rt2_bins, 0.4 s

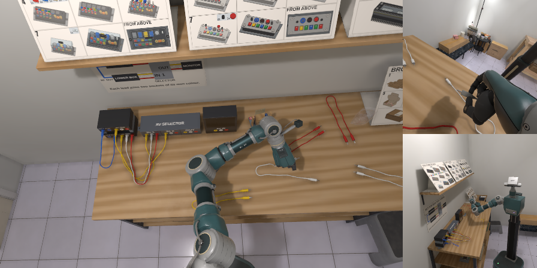R -84 -629 119, -28 -20 -94, -60 80 0, 1, tips 17 34 106, 19 56 108, 6 45 63, -10 43 56, -22 42 51. Base. Camera 5 -166 1276, 25 -34 -91, -90 -42 -10

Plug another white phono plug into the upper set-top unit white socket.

0 128 128 128 128 128 128 254 128 128 128 128 128 128 128 128 128 128 128 128 128 128 128 208 162 128
